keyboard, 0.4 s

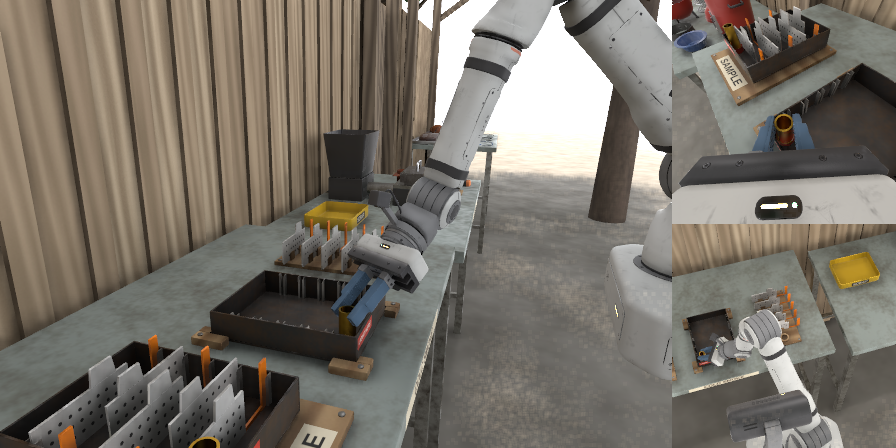R 18 301 588, -61 59 -52, -65 0 76, 24. Base. Camera 372, 0 28 96, 100 0 0

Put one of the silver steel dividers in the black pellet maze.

> s1 z13
